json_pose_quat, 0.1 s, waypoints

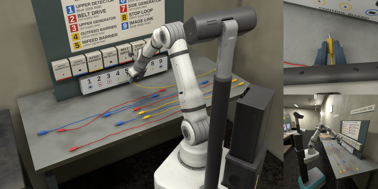R 615 -264 83, 50 -7 -87, -15 -99 -1, 13. Base. Camera -336 871 936, 52 -66 -54, -81 -59 -6
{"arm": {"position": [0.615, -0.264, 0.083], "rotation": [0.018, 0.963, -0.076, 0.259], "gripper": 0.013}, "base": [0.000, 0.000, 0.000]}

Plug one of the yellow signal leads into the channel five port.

{"arm": {"position": [0.617, -0.269, 0.084], "rotation": [0.031, 0.958, -0.123, 0.257], "gripper": 0.000}}
